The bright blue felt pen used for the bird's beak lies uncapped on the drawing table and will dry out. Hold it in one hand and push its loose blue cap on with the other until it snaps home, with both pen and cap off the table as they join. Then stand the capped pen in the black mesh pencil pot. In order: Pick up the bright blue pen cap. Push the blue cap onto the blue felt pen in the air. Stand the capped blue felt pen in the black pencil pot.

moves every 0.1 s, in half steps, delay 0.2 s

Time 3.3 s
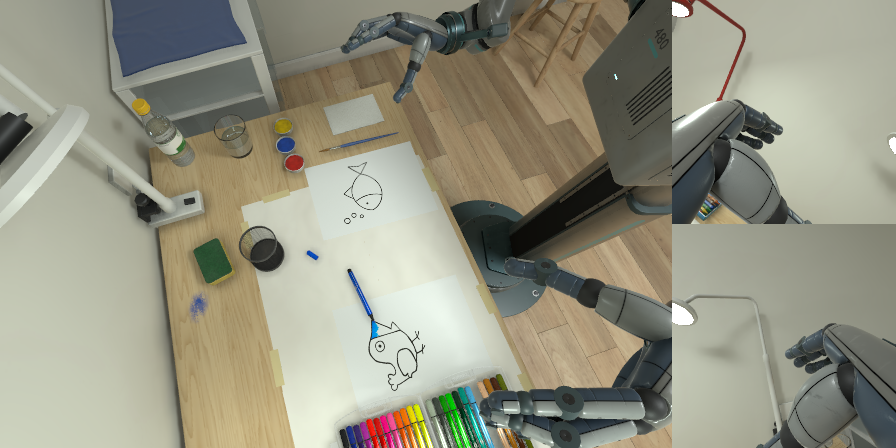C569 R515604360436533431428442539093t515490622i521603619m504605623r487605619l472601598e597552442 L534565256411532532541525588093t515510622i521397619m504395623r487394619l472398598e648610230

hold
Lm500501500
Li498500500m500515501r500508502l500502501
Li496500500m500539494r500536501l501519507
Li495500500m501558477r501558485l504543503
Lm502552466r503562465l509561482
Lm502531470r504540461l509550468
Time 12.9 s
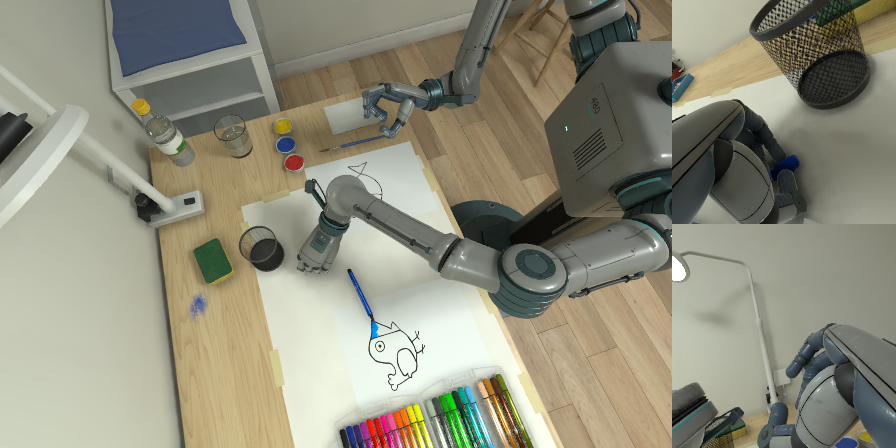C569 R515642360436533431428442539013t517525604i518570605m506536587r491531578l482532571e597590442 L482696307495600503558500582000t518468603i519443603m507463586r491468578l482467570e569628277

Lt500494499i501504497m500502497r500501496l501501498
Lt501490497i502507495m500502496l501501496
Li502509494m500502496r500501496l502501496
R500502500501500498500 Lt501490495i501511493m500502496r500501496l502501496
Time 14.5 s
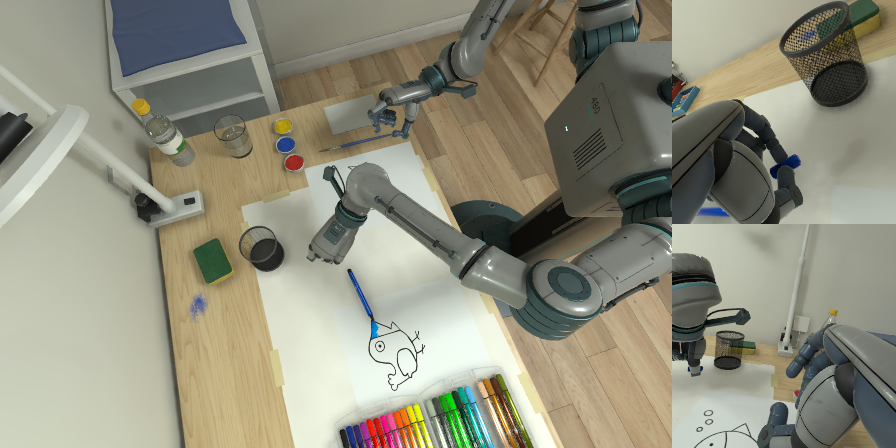C569 R524657365466577446409458497013t517525604i518570605m506536587r491531578l482532571e609581442 L492684309495600504567501575000t518463604i520445603m507468571r492471565l483469557e574621269

R512524505530486481500 L596498521501520498500
R514524505530486481500 L593502521501520498500
R513528506530486481500 L592506523501520498500
R513530506530486481500 L595510522500520500500
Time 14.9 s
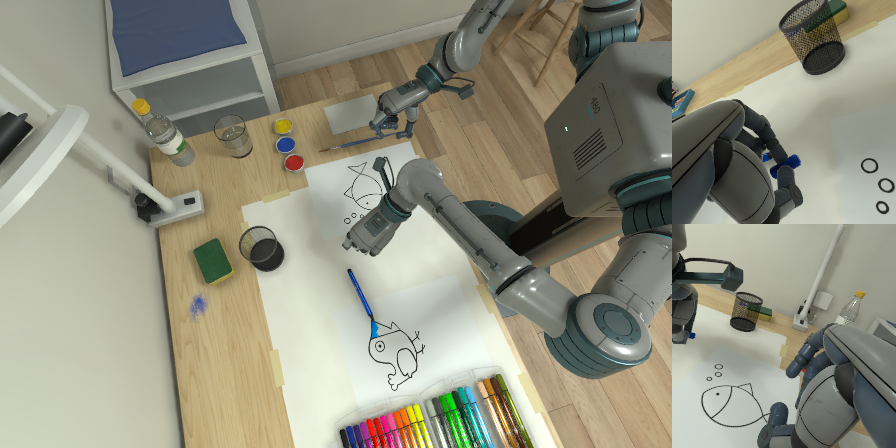C569 R527662366483591461406473480013t517525604i518570605m506536587r491531578l482532571e612574433 L513682314495600506578500563000t518463604i520445603m507468571r492472565l483469557e583618257

R514530505527486484500 L591514521500520500500e529508470
R514528505523488486500 L586520520501520498500t501491493i501510494m500499499e526516470
R513526506519492487500 L578524518501518498500
R512522505515494492500 L565528514501518498500
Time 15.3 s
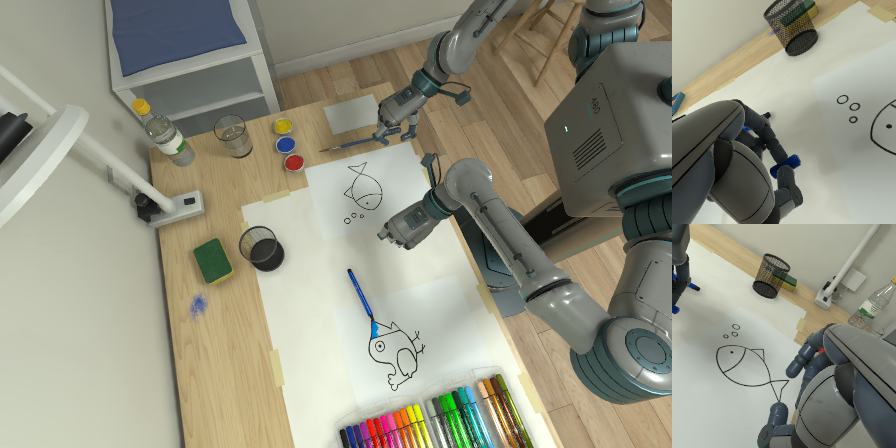C569 R531669368498598480406492466013t517525604i517570605m506536587r491531578l482532571e612571422 L533684318495600507586501550000t518463604i520445603m507468571r492472565l483469557e590618249

R507514504 L545530510501516498500
L529530507500512500500
L513526503
L502522501
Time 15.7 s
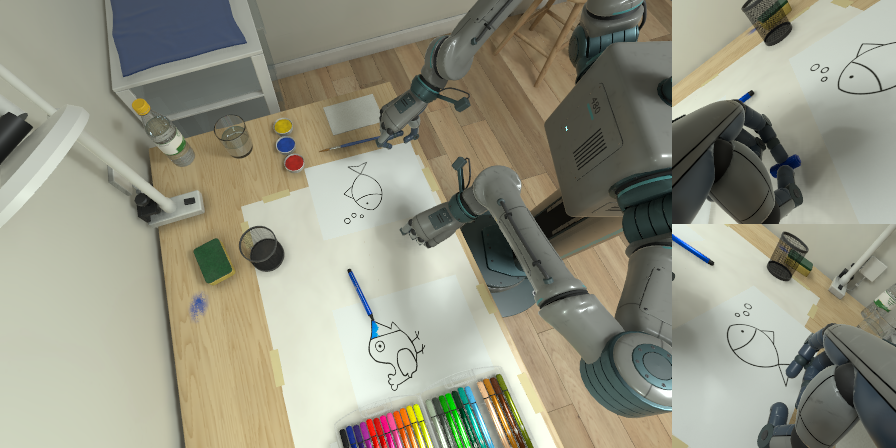C569 R533673370504599489407499463013t517525604i518570605m506536587r491531578l482532571e611570416 L545690321496600508592500539000t518463604i521445603m507467570r492472565l483469557e594621245

L497518500501500498500
L498512499
L500506500
L500506500
